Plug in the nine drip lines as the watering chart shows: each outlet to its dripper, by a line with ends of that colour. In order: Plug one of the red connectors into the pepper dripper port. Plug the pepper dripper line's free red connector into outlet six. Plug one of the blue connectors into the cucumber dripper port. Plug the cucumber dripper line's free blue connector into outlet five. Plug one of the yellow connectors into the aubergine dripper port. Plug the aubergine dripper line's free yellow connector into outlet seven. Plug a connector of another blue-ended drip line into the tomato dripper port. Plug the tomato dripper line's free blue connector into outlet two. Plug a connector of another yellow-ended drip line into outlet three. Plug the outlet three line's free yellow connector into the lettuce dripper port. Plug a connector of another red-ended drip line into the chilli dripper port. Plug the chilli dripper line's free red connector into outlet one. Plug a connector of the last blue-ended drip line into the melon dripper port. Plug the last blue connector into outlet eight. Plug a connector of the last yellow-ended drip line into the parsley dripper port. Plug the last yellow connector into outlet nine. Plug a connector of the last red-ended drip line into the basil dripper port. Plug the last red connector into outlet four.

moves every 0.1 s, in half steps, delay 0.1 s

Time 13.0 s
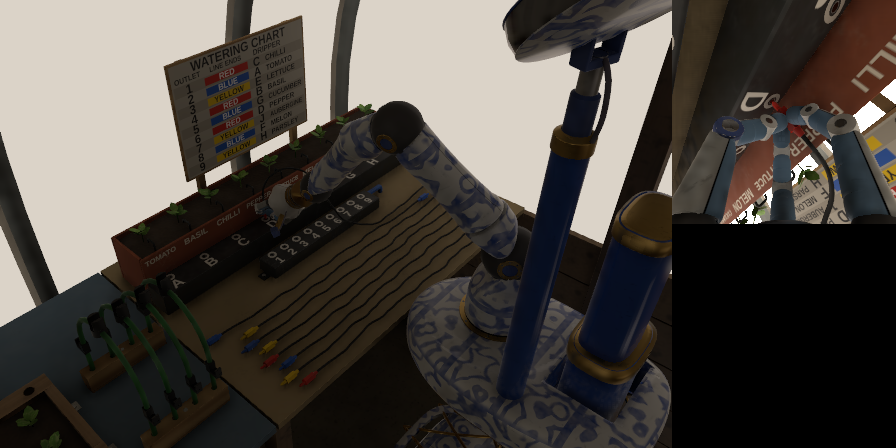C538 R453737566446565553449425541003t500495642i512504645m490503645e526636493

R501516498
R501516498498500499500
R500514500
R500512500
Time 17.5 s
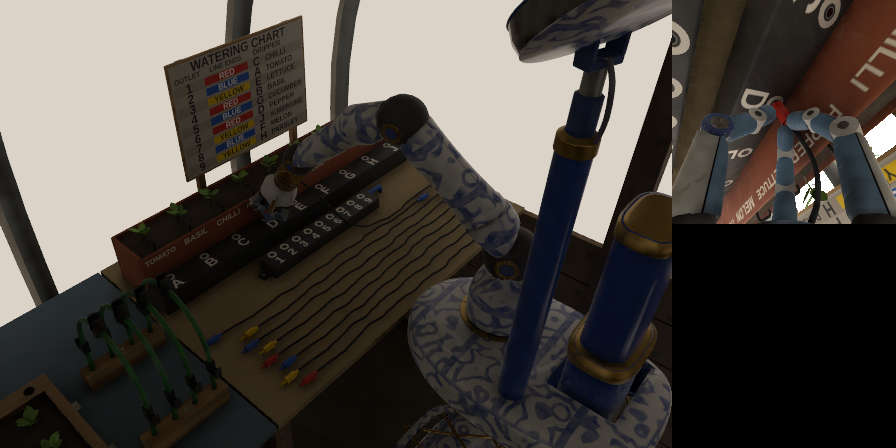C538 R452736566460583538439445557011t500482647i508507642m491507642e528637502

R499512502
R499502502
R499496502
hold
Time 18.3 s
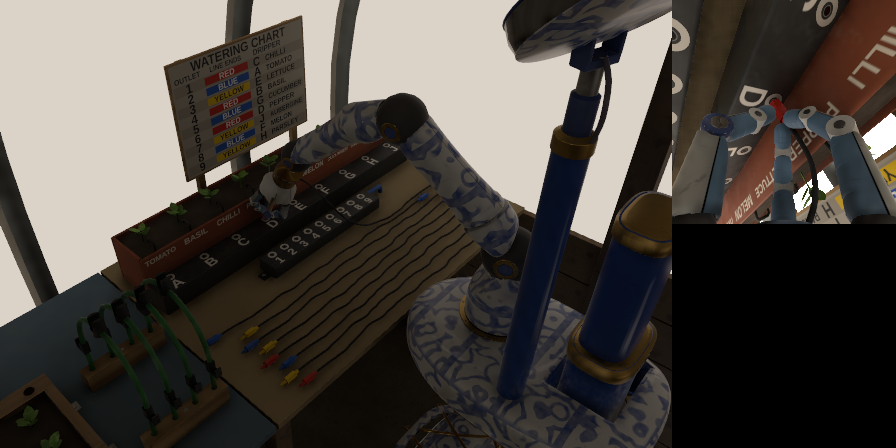C538 R452735566461585536438447558008t500482647i508504643m491503643e529636501

R500510500
R501520498
R502528497
R501534498i495497498m504497499
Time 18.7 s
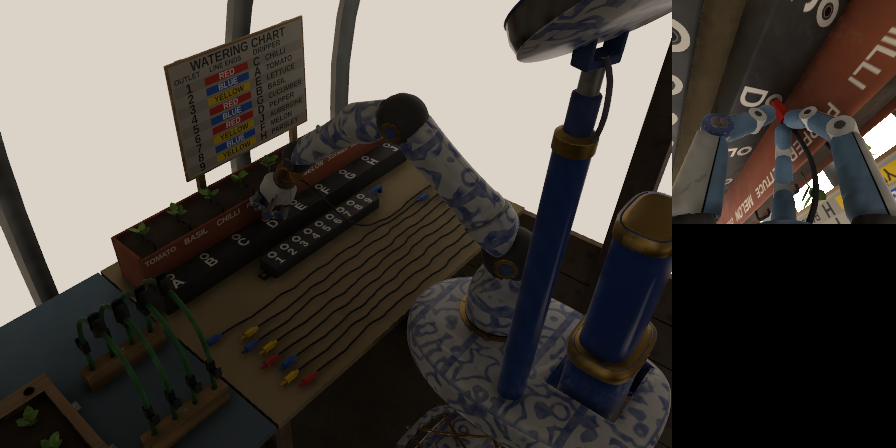C538 R452735566461584537439446558009t500482647i508505643m491505643e529637501

R501538498i497497499m503497499
R501540498
R499538502
Rm504494499
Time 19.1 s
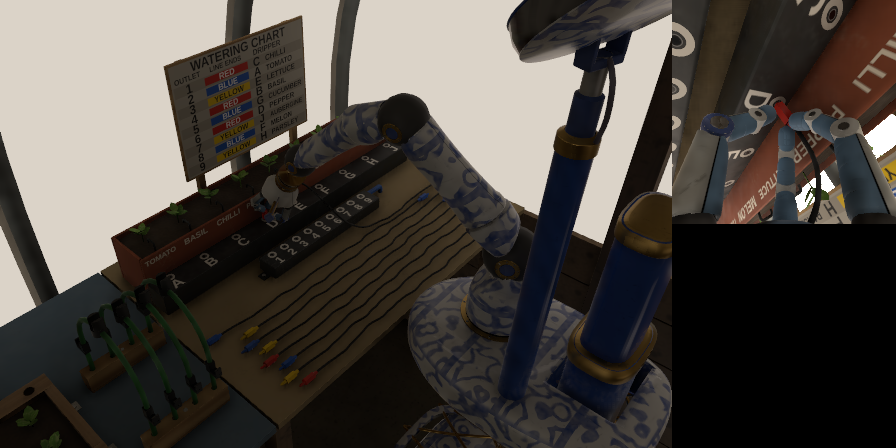C538 R453736565459583538440444557014t500482647i508510643m490510644e529636501

R495536504
R494536503
hold
R493536501
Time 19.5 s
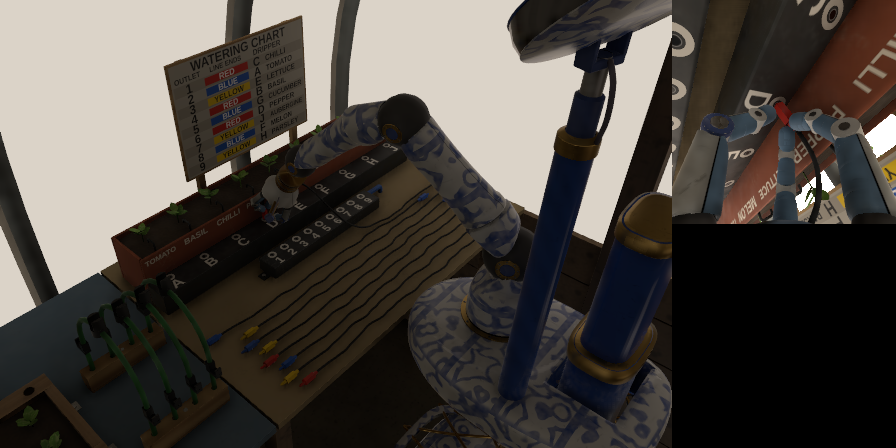C538 R453736566459583538440444557014t500482647i508510643m490509643e529637501

R492536502
R493536505
R492536507
R492534507
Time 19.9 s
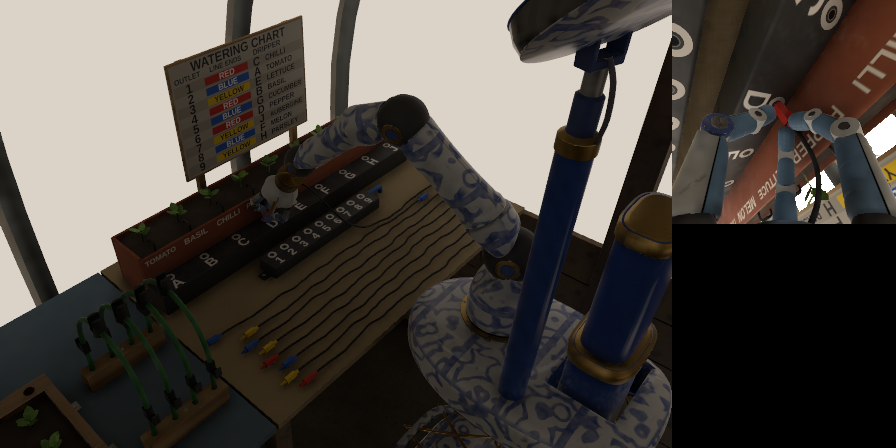C538 R452736566459583538440444557013t500482647i508509643m490509643e528637501

R493524505
R495514504
R496504502
R497496501m503499500
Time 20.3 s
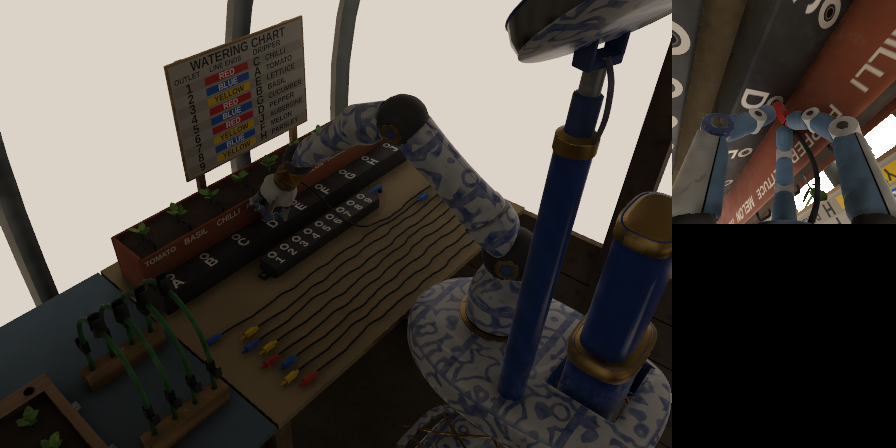C538 R452736566460584537439445557011t500482647i508507643m490506643e529637501

R497496501
Rm502501500
Ri498500500m501502500
Ri498499500
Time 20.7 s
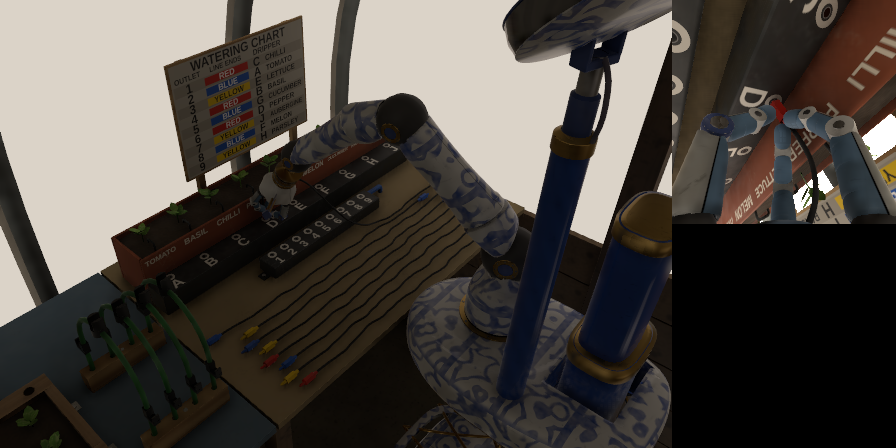C538 R452735566461585536438447558009t500482647i508504643m490504644e529637501

hold
Ri505504503m494505503
Ri510507504m493506504
R502502501i511508504m492507504
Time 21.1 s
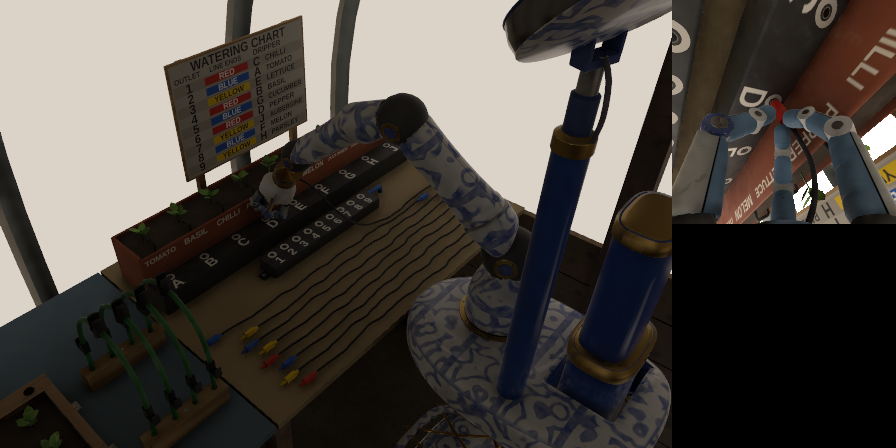C538 R452735566461585536438447558010t500482647i508503644m489505644e529636501

R503502499i506504501m497503501
Ri501501500m500500499
R501498498i498499499
R503496499
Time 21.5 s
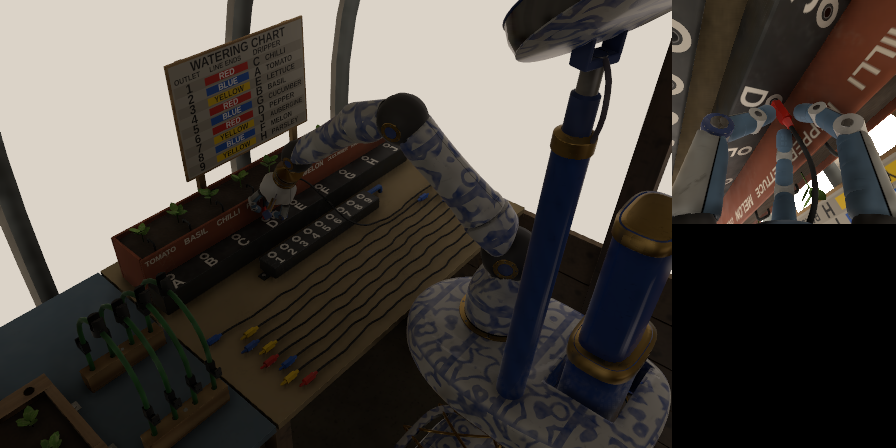C538 R452735566461585536438447558022t500482647i517510647m483510647e529636501

R502496501
R501498503
R502500501
R502500501
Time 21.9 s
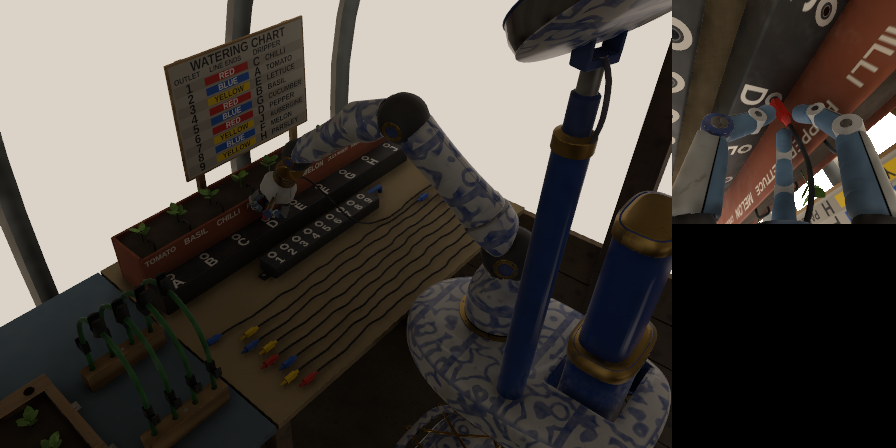C538 R452734566461585536438447558020t500482647i516509646m484509646e529636501

hold
hold
Ri498499500m502498500
Ri490494495m510494495
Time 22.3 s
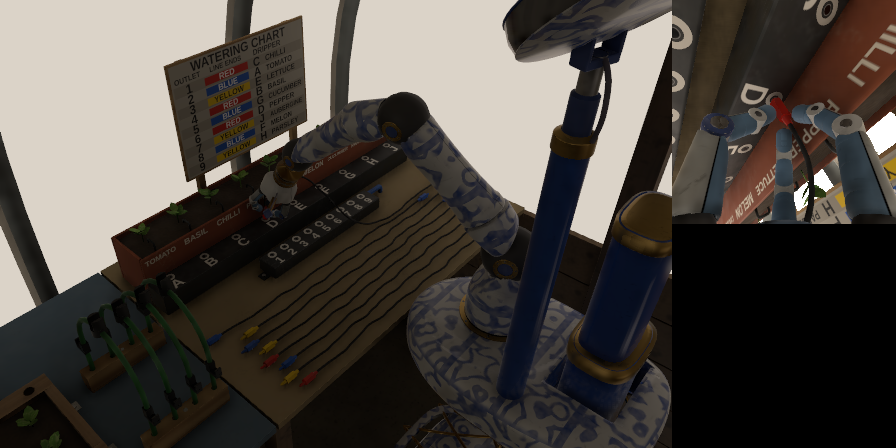C538 R452734566461585536438447558020t500482647i516509646m484509646e530636501

hold
Ri490494495m510495495
Ri490495494m510495494
Rm510496494
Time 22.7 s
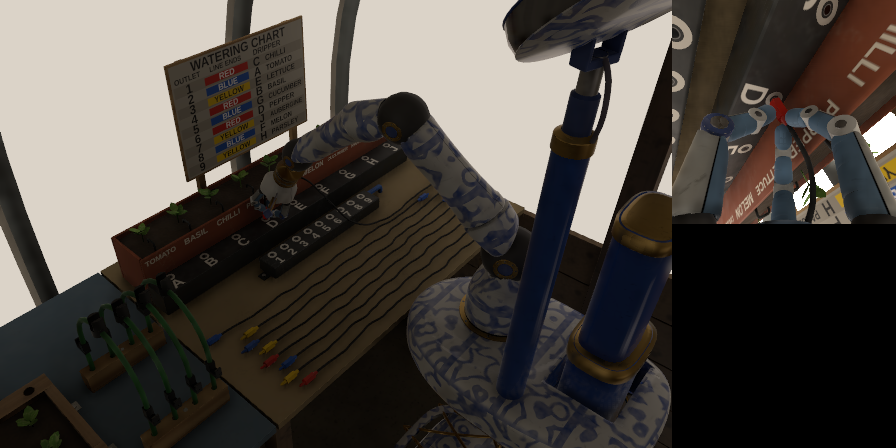C538 R452734566461585536438447558010t500482647i510505644m490504643e530636501

hold
Ri491498495m509498495
hold
hold
R498516499
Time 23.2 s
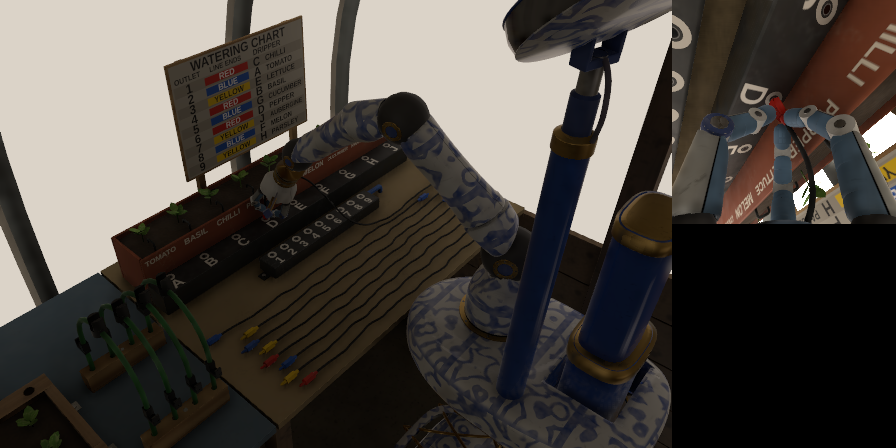C538 R452734566461585536438447558009t500482647i509503643m491503643e530636501

R497530498
R499538497
R501544498i494497498m506498498
R501540498
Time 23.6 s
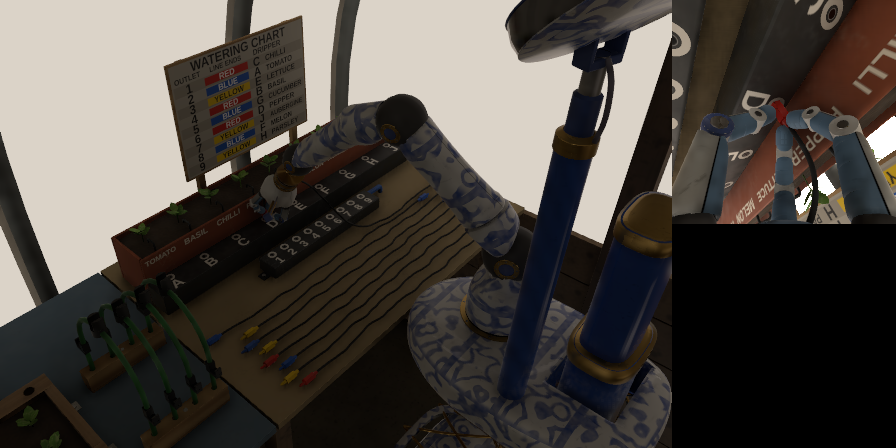C538 R452737566460584537439445557011t500482647i509507642m491506642e528637502

R501542498
R499542502
R497540505
hold
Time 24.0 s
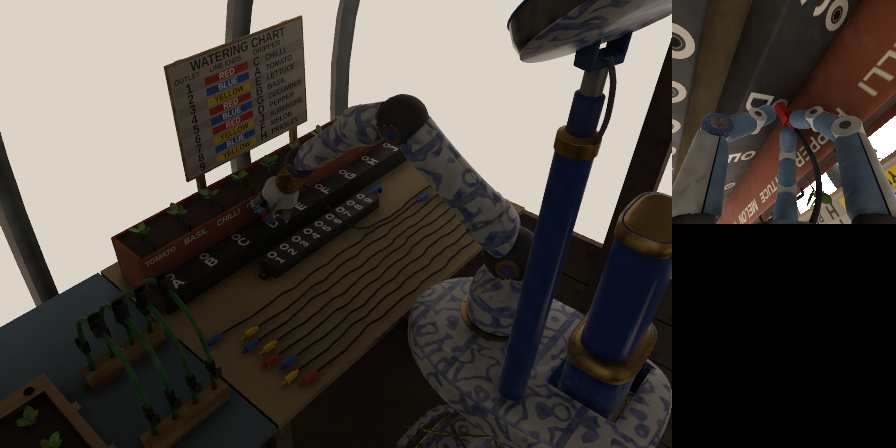C538 R453737566459583538440444557014t500482647i511509643m492510641e528637502

R494538503
R492538502
hold
hold
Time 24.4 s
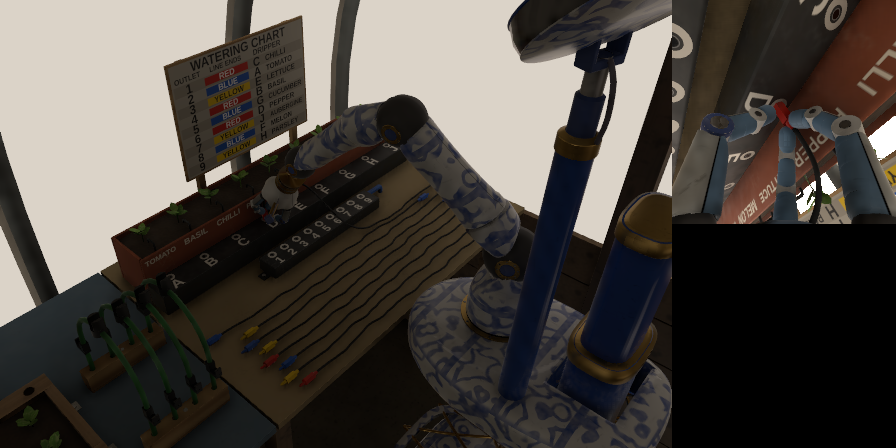C538 R453737566459583538440444557013t500482647i511508643m491509641e528637502

R491540504
R490540506
R492536507
R493526505
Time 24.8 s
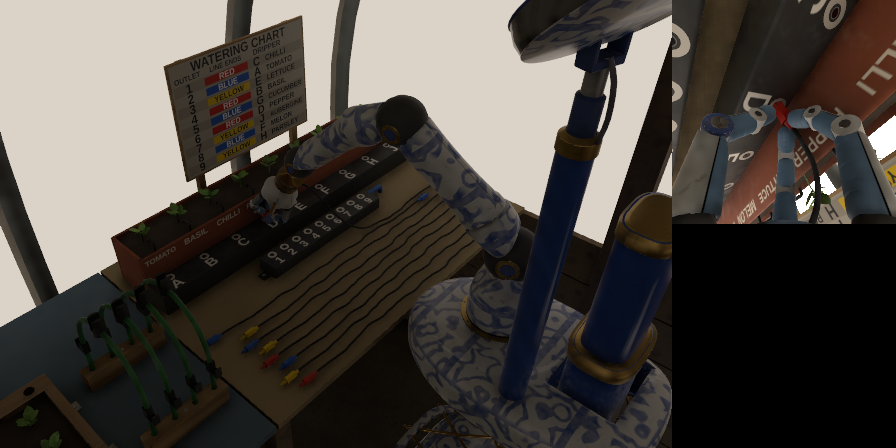C538 R452737566459583538440444557012t500482647i511507642m491508640e528638502

R495512502
R495500502
R496490502
R497490501m506498498
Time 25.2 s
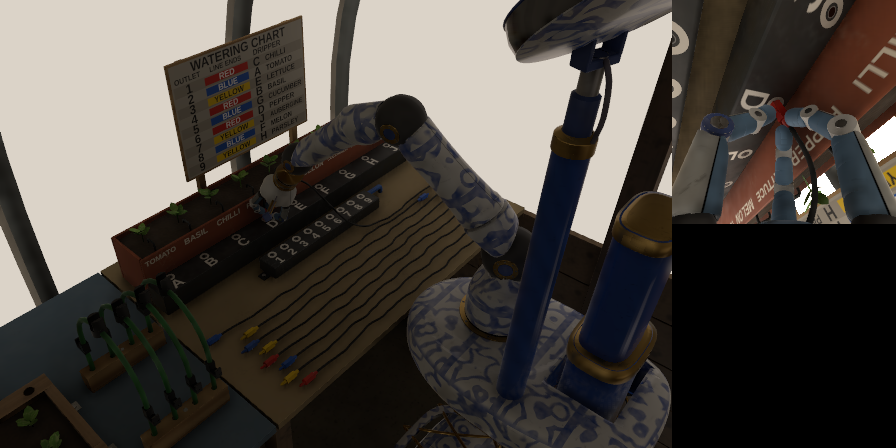C538 R452736566461584537438447558010t500482647i510504643m491504642e528637502

Ri493500497m506500498
Ri494501498
Ri495501498
Ri496500499
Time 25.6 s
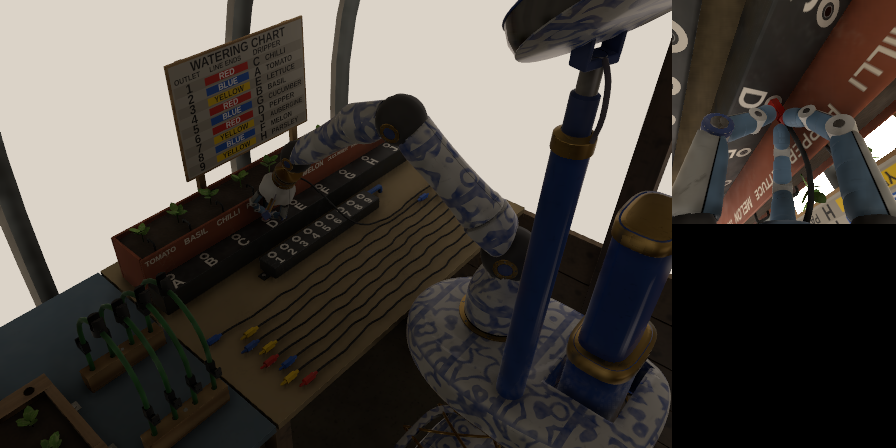C538 R452736566461585536438447558009t500482647i509502643m491503643e529637502

hold
hold
hold
hold
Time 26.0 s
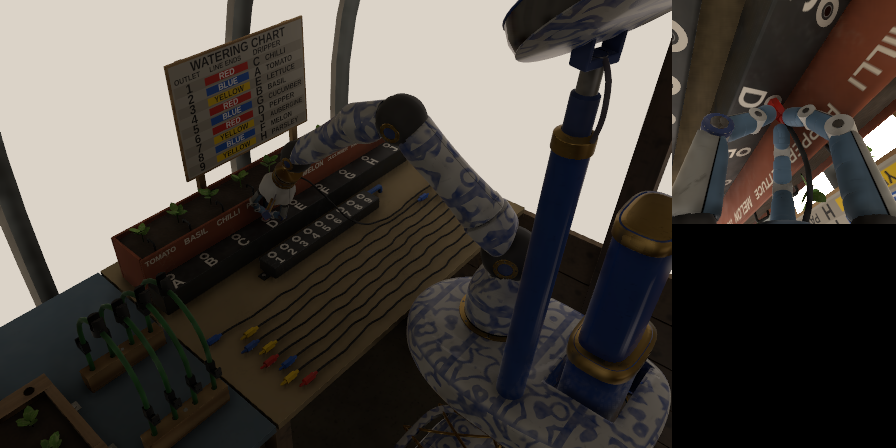C538 R452735566461585536438447558009t500482647i509502643m491503643e529637502

hold
hold
hold
R500500500t500496500i510510503m489509504
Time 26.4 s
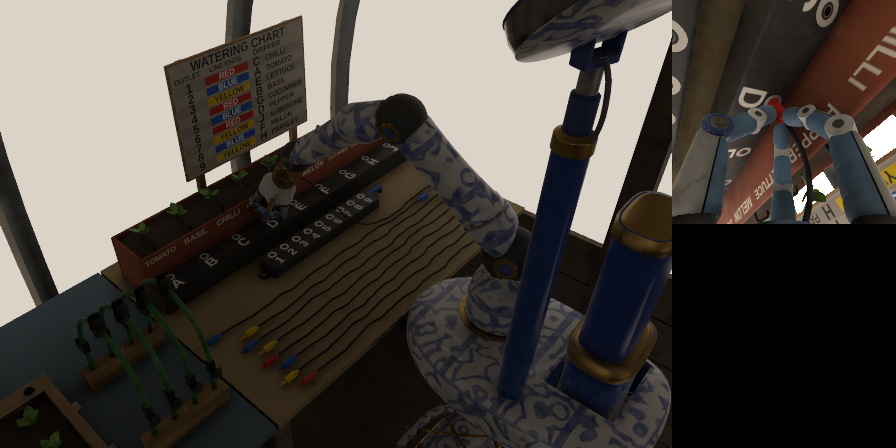C538 R452735566461585536438447558009t500482647i509502643m491503643e529637502

R500502500t500491500i518515504m482514505
R501504498t500489500i522518503m477517504
R504504498i512507501m488508501
R508498493i503501500m497502500
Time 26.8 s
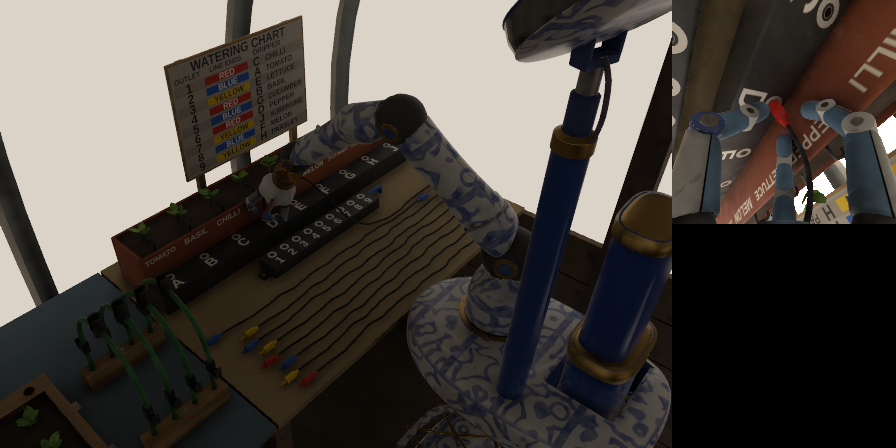C538 R452736566461585536438447558043t500473647i526516647m473516647e529637502

R514492487m502498500
R526484478499498497500t500499500
R539478472498494495500i499499500
R557474464497486489500
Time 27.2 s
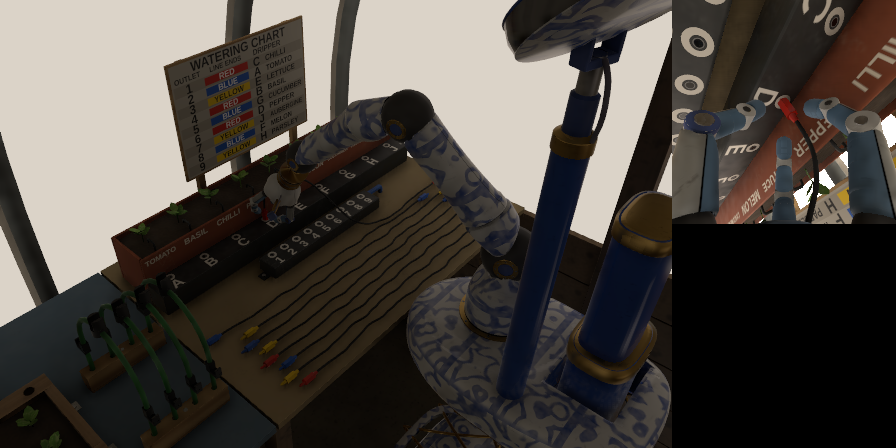C538 R456733562462585536437448557045t500470647i527516647m473515647e531634500

R576470460496478482500
R593470458495470472500
R603474460497462464500
R607478466498458462500
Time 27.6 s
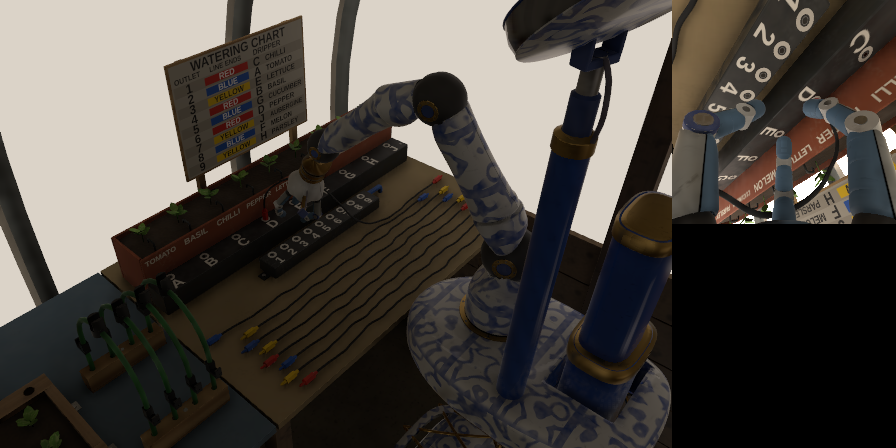C538 R474727553470591527420460544045t500470647i526515647m474515647e544624497

R608480476499458461500
R603488501500458459500
R595496526502460460500
R588506555504464461500e495504513
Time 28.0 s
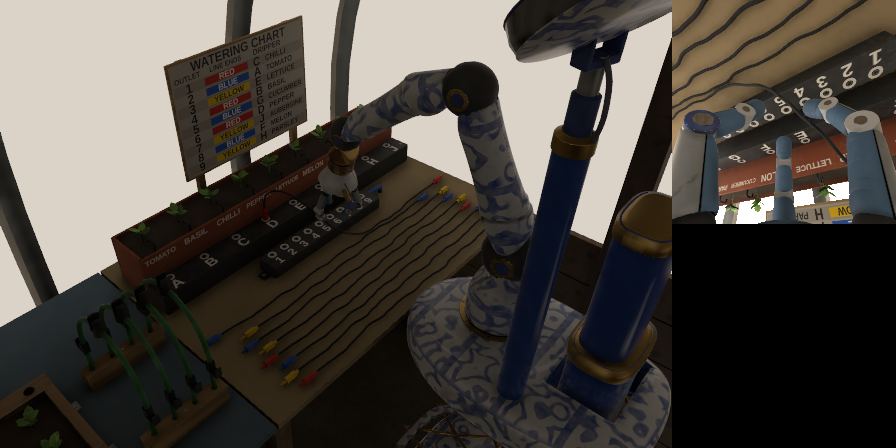C538 R498724551489597522402485514045t500470647i526515647m474515647e556619494

R586512576506466462500
R581516588506466462500
R581518592506468462500
R578518593507468463500
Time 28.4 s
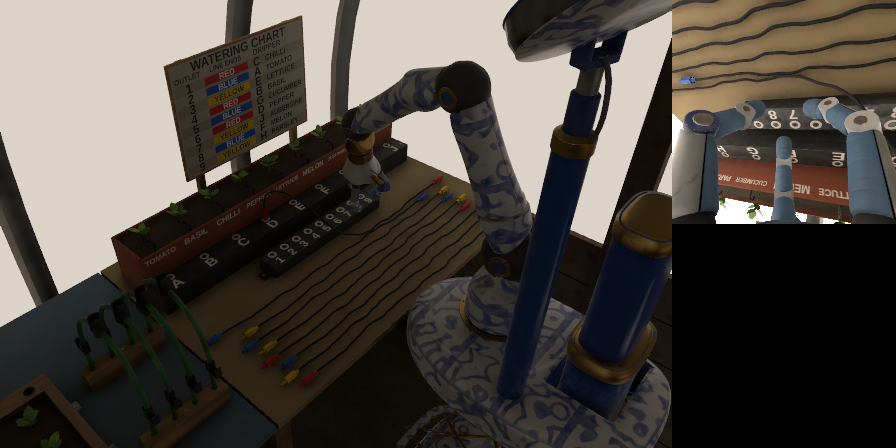C538 R517727567509596525402513487045t500470647i526515647m474515647e555620499

R578518593507468463500
R580518594505470464500
R580518594502470464500
R583518593500470463500
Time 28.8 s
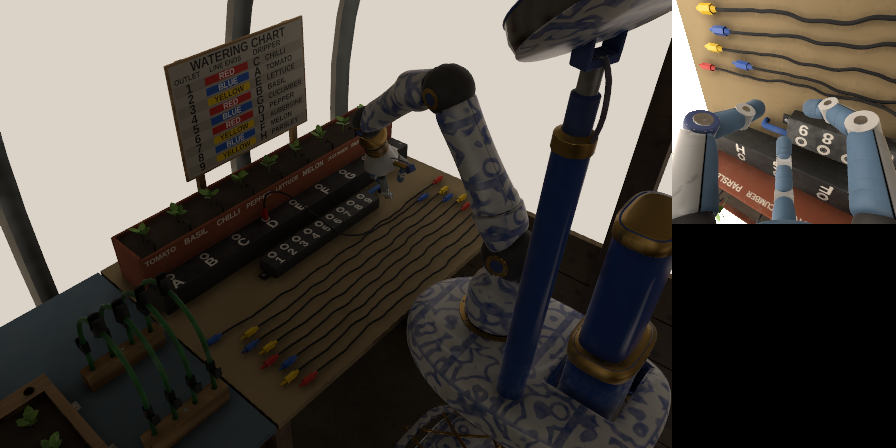C538 R534731588528590532414539466045t500470647i526515647m474515647e550626509

R581518592497468464500
R579520591495466465500
R577524587494468467500
R569530581493472471500
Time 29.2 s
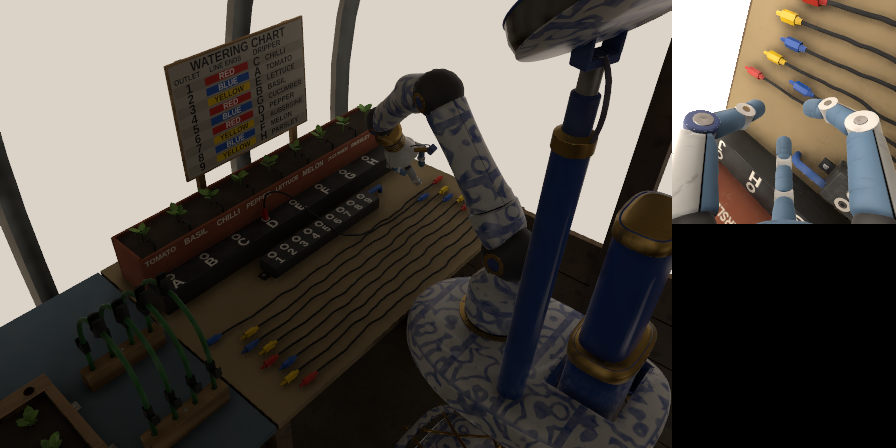C538 R552735608542583537438556445045t500470647i526515647m474515647e548634521

R562536572493474475500
R552538559494480483500
R539536545494486490500
R526528531495490493500
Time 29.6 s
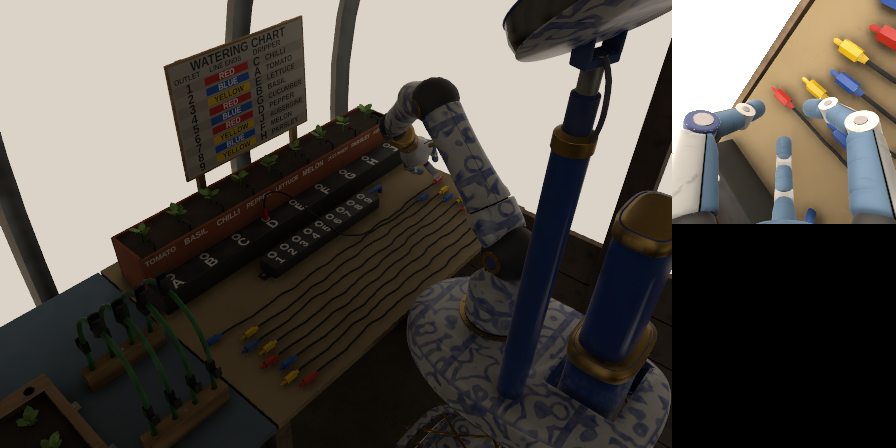C538 R565743622548578540458561433045t500470647i526515647m474515647e549643533

R517520519498492496500
R507510508499496497500
hold
R500498500
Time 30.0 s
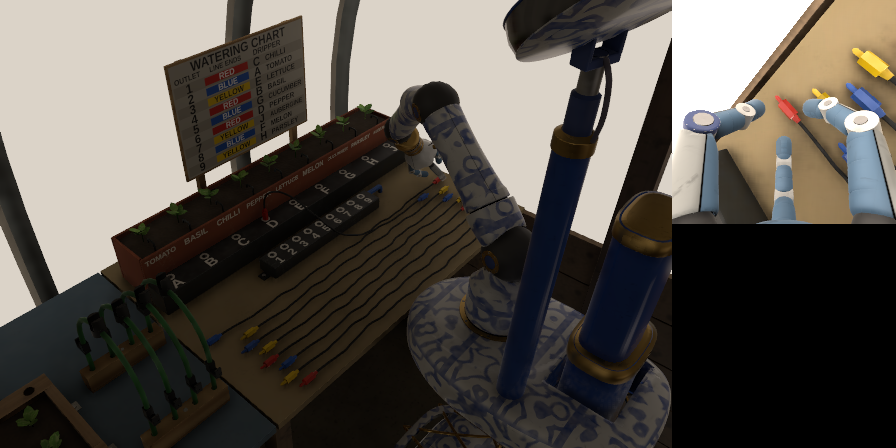C538 R568746626549577540463560429045t500470647i526515647m474515647e550648538

hold
hold
hold
R502506505500504500500t500505500i495497500m505497500
R506514510500508500500
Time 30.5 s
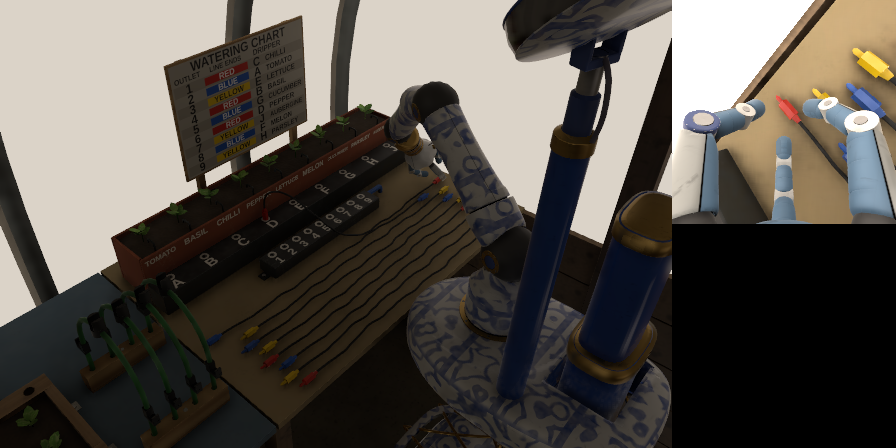C538 R568746626549577541463560430045t500470647i526515647m474515647e550648537

R509522517500510500500t500505500i495497500m505497500
R511526518500512500500t500505500i495497500m505497500
R508526514500510500500t500505500i495497500m505497500
R505524507t500505500i495497500m505497500
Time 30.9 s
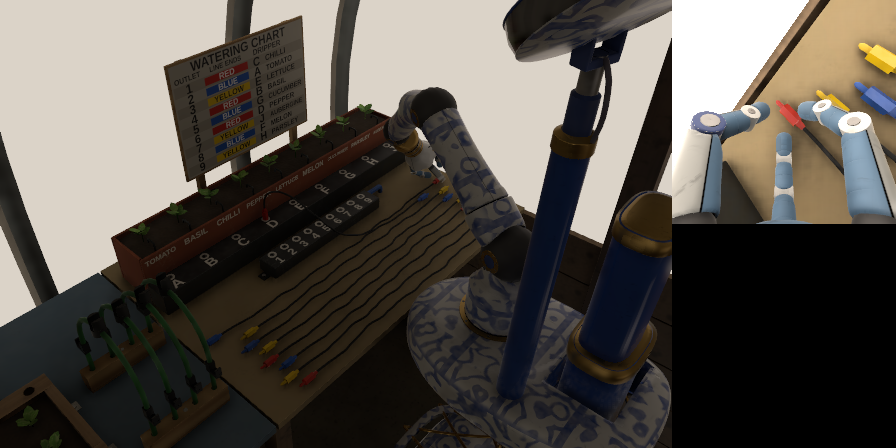C538 R570750629552577536458560433032t500476647i521512647m479512647e550654542

R501518503t500505500i495497500m505497500
R500514500502500501500t500505500i495497500m505497500
Rt500505500i495497500m505497500
Rt500505500i495497500m505498500
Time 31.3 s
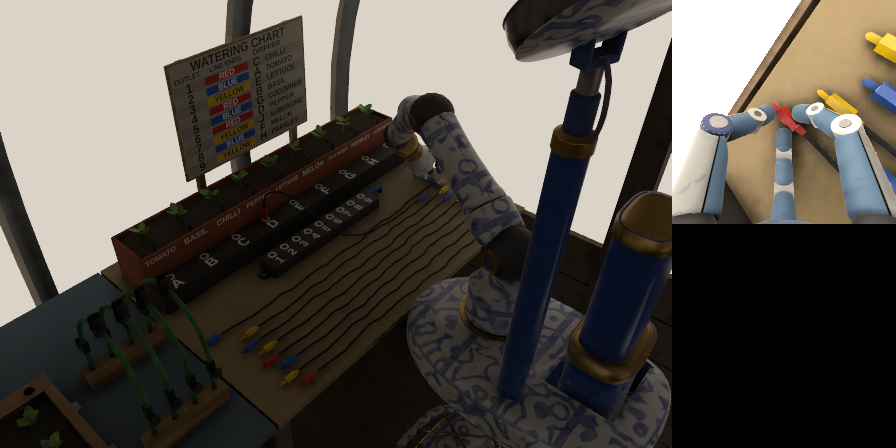C538 R571755630552577536456561434019t500482647i515509647m485508647e549657544

Rt500505500i499500499m501500499
Rt500505500m501501499
Rt500505500
Rt500505500
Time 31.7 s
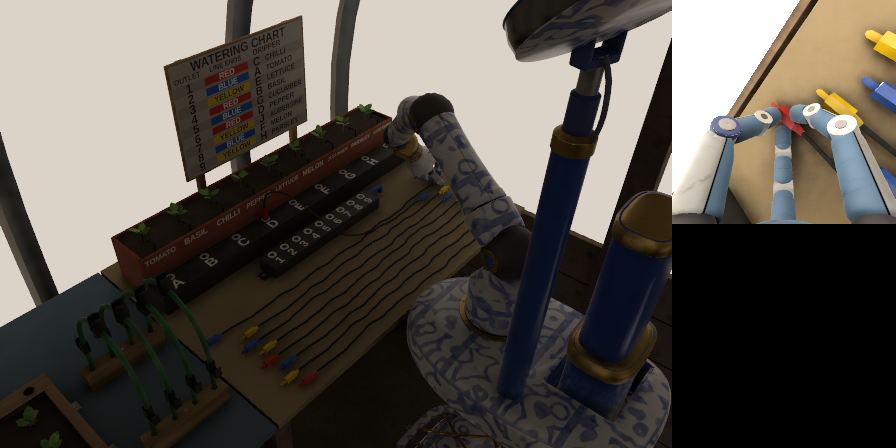C538 R571755630552577536456561434012t500488647i514507647m487507647e549657544

Rt500505500
Rt500501499i498499499m502500499
Rt500505497i492495496m508496496
hold
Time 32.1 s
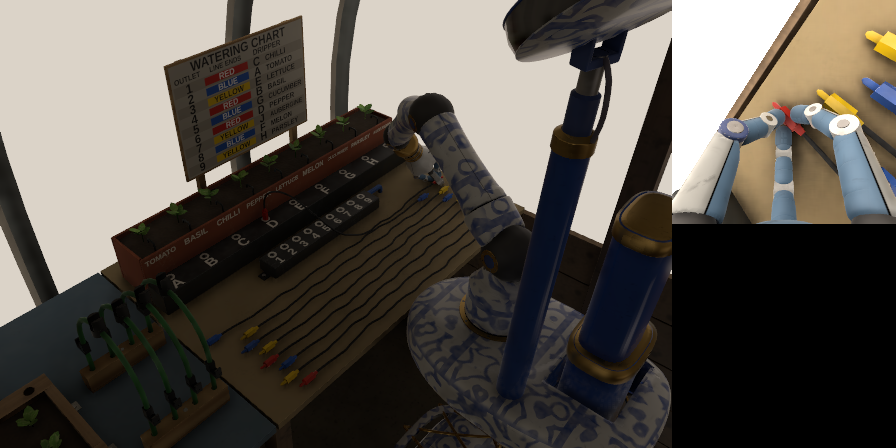C538 R571755630552577536456561434010t500492647i514508647m487507647e549657544

Ri492496497m508496497
R501492498i494499497m505498498
R499482497499502502500t500504498i493499497m506498497
R492466493500504509500t500504498i492498496m508497496
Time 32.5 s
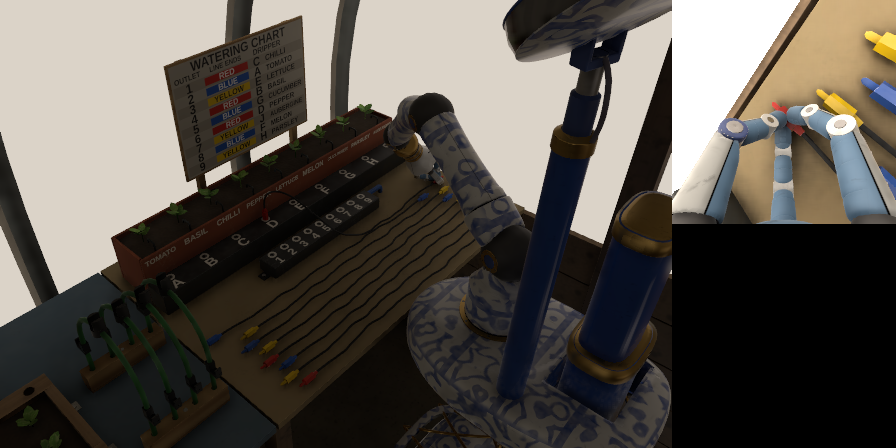C538 R571754630552577536456561434004t500495645i512505646m489505646e549657543

R483452486501506519500t500504498i490497496m509497496
R470436472504512534500t500505498i489496495m510496495
R458428460505516549500t500505497i488496494m512495494
R445426451506520559500t500506497i487495493m513495493
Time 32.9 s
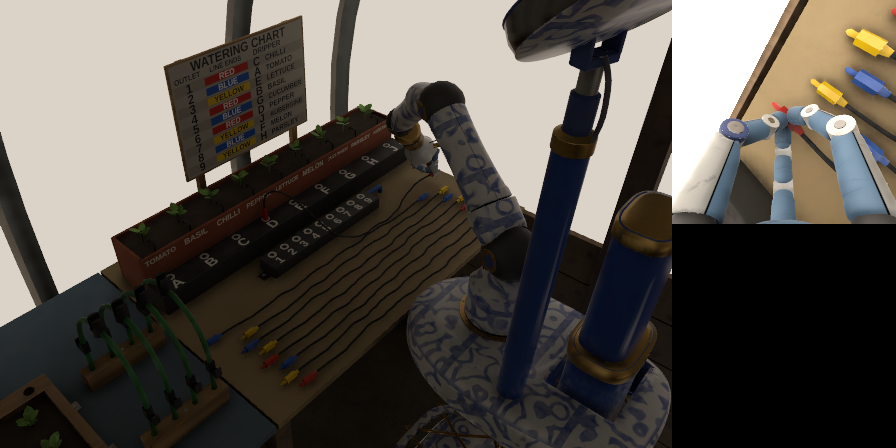C538 R566744626542584534444554437003t500496645i511505646m489505646e555646539

R438430444506522563500t500507495i487494492m513494492
R430440437507524564500t500508495i486493491m514493491
R425452434508526562500t500508495i485493491m515492491
R419466431508526560500t500509495i484493490m516492490
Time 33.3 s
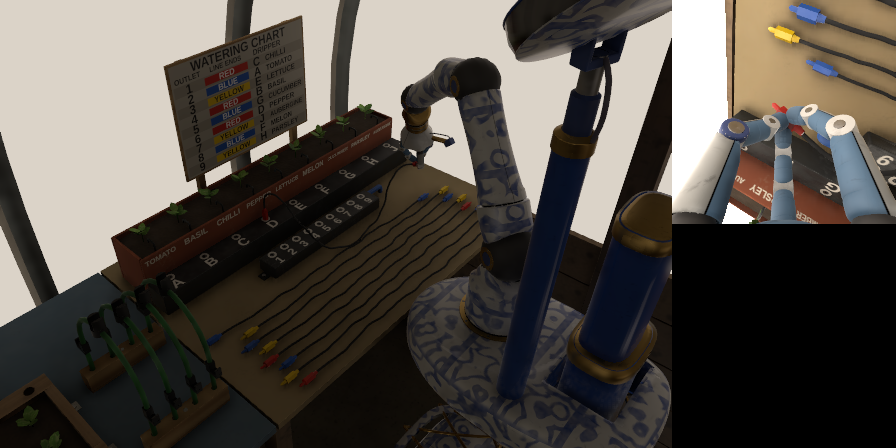C538 R552730614507593536416525451002t500497644i512505646m489505646e568629525

R415478427508526555500t500509494i483492489m517491489
R412484425506526550500t500510494i482492489m518491489
R410486424504526546500t500511493i481491487m519490487
R410488424499524546500
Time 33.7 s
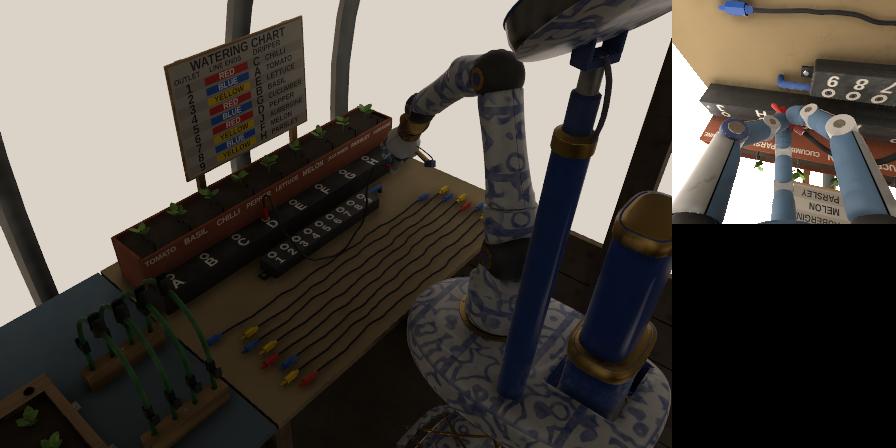C538 R532723598478587544405490471002t500497644i512504646m490505646e573620511

R411488426496522544500
R414494433491520541500
R419506440484516541500
R432524457477514540500
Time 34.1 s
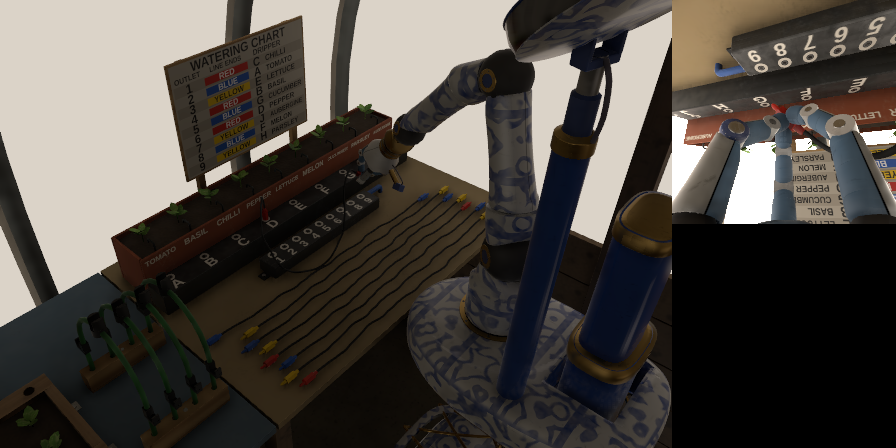C538 R513721582459578548409460488002t500498644i512504646m490505646e575617504

R445538476474510538500
R459554491472506537500
R472562505471504534500
R481558510472502530500
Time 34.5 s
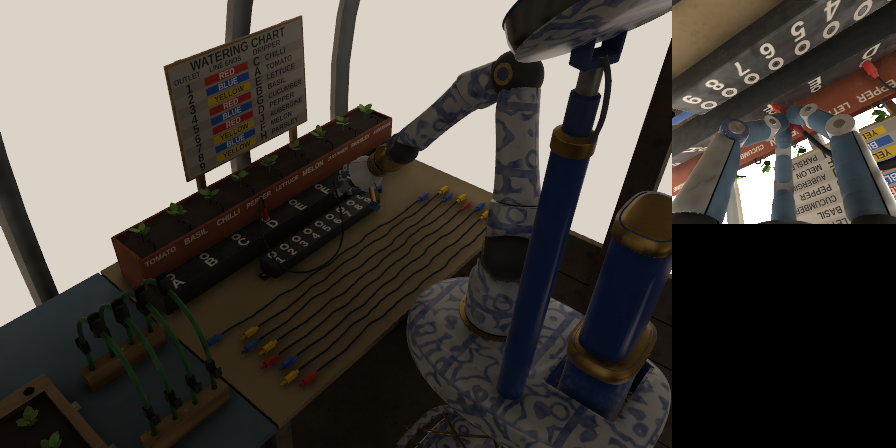C538 R500729575443572539423436506002t500498644i512504646m490505646e586626523

R484548507475498525500
R493534505482496515500
R497520505489496507500
R497508501494498503500
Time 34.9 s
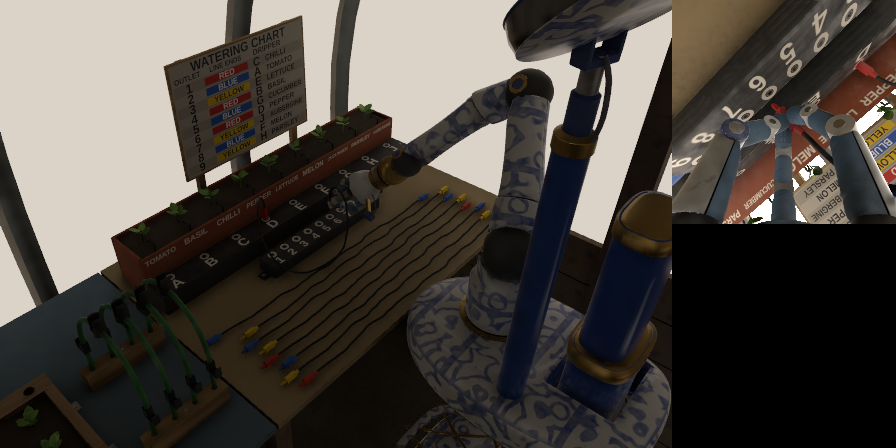C538 R496739576431567526435426519002t500498644i512504646m490505646e598644541

R500502500
hold
hold
R498502499495500502500
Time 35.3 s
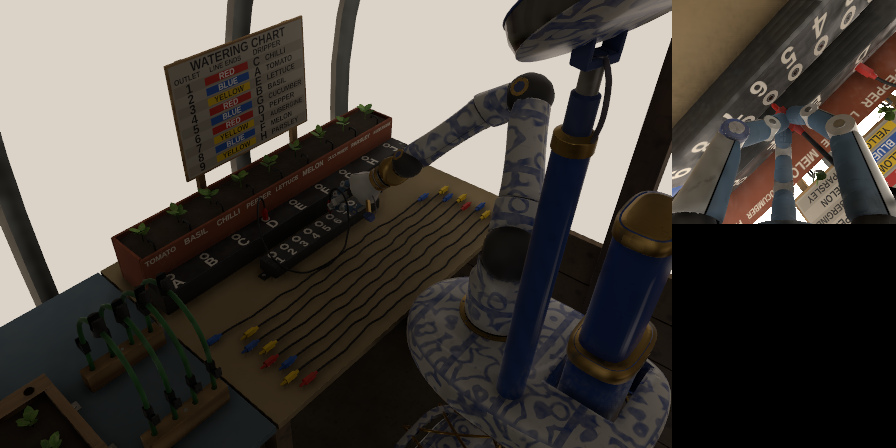C538 R496740576429567523436426520002t500498644i512504646m490505646e600646542

R498504499490500501500
R499508502491500500500
R498512499493500501500
R499516497
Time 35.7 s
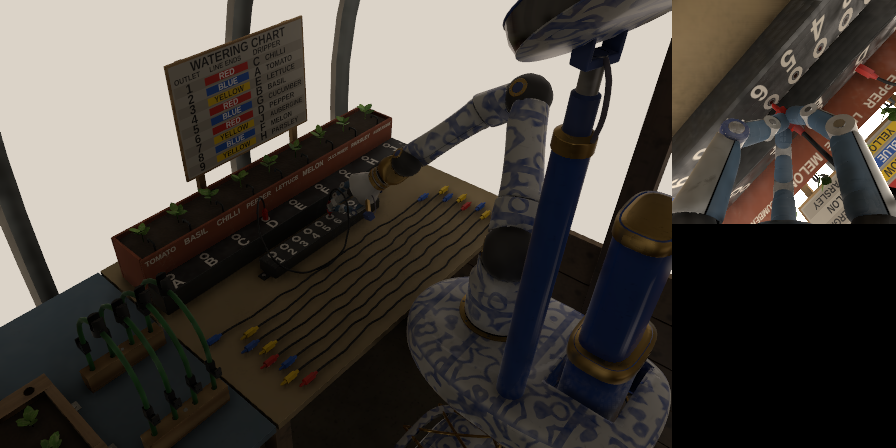C538 R496742576429568519437427524002t500498644i512504646m490505646e599647543

R503516499
R500514500
R500512500
Ri479491487m519488487
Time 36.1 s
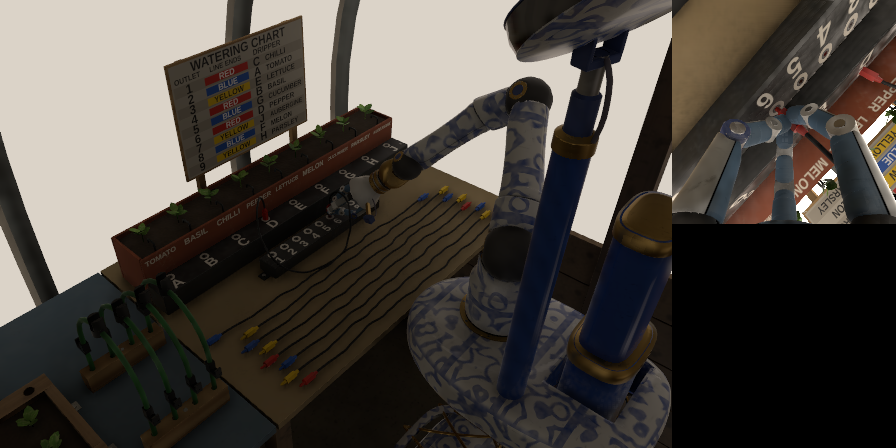C538 R496744576429567519437426525001t500500642i512504646m490507646e600649545

hold
R499504502
hold
hold
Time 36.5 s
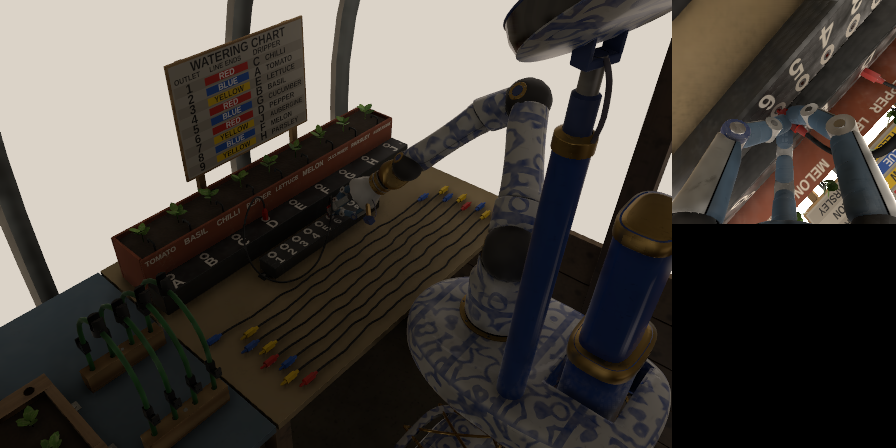C538 R496745576429567518437426525001t500500642i512504646m490507646e600650545

R500502500
R500500500t500502498i485494491m514491491
R501496498499500493500t500491502i495500497m503497497
R501490498499500486500t500484504i502504501m495502501
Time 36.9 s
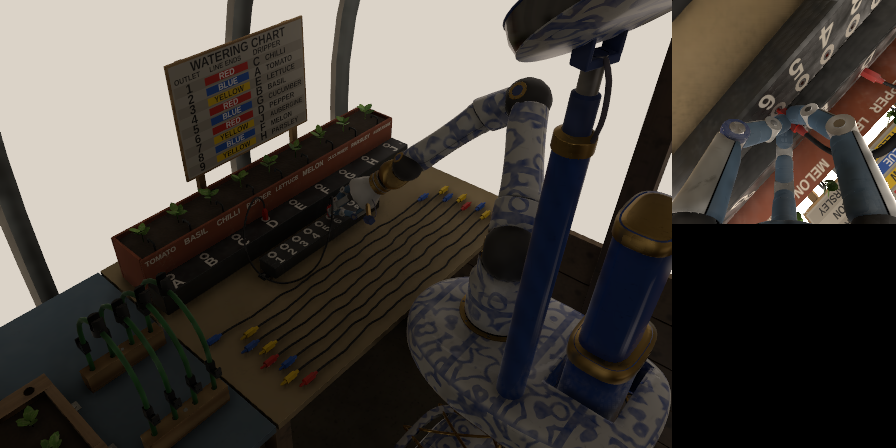C538 R496745576429568518437427525001t500499643i512504646m490506646e600650545

R498478499497498477500t500485504i504506501m494504501
R496466502498498471500m495505501
R489472503498500471500i504505501m497502501e384430425
R485486506499502474500i502502500
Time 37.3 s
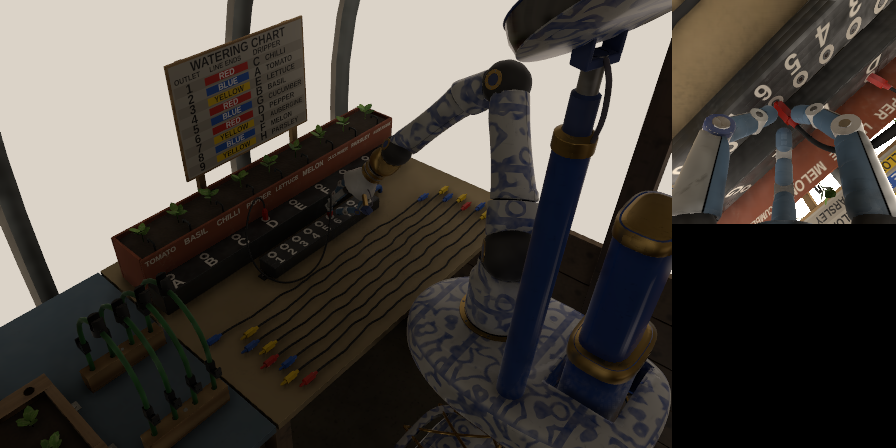C538 R496740576442580516424440526019t500483647i515509646m484509646e584636535

R490492506t500499500
Ri500499500m501500500
R502498501501500498500
hold
